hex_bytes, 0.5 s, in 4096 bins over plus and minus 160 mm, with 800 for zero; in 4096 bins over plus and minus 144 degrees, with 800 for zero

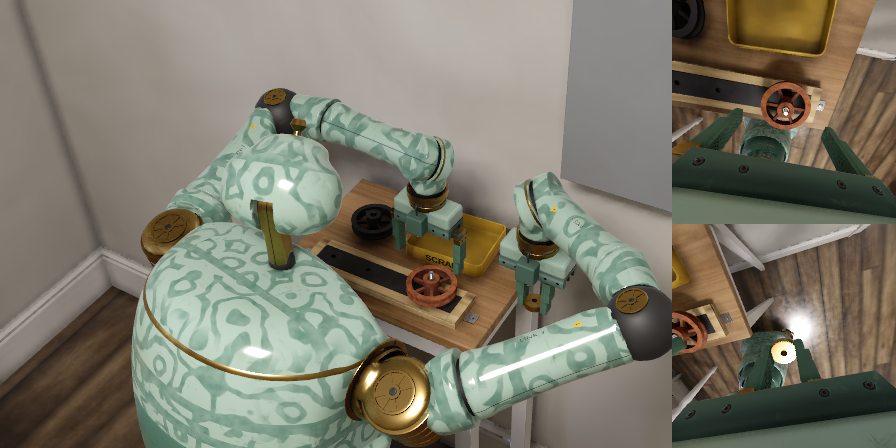R 217 1143 1111, -1 100 0, 81 1 -58, 29. L 58 1168 1268, -1 100 0, 80 1 -60, 110. Base. Camera 1294, -6 65 76, 100 9 0

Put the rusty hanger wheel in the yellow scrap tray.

7B799B7E9801801808D387F58198C2800800800000800800800
